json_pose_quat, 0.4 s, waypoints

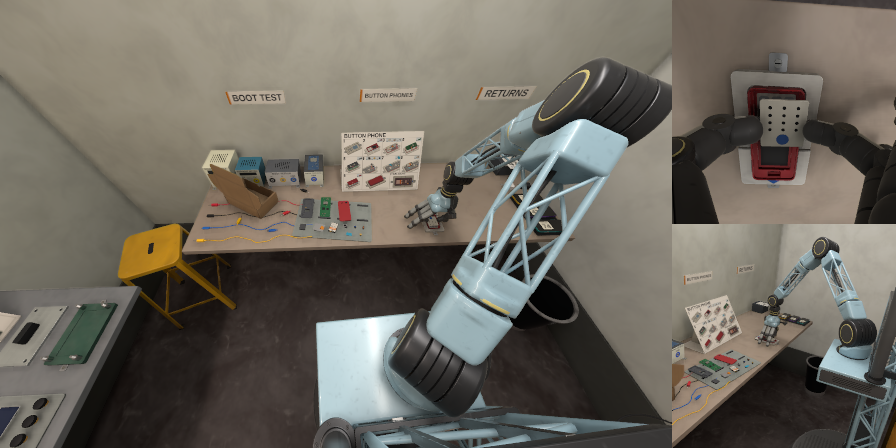R 621 -310 828, 0 2 -100, 5 100 2, 36, tips 0 -32 158, 30 110 168, 0 28 161, -30 110 168. Camera 15 195 1639, 61 -6 -79, -9 -100 0
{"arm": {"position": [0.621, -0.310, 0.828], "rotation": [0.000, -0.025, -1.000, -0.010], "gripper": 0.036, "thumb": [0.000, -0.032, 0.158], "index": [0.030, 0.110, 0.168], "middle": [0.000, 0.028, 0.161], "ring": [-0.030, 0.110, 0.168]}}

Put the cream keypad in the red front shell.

{"arm": {"position": [0.620, -0.317, 0.825], "rotation": [-0.001, -0.025, -1.000, -0.007], "gripper": 0.021, "thumb": [0.000, -0.030, 0.157], "middle": [0.000, 0.025, 0.160]}}
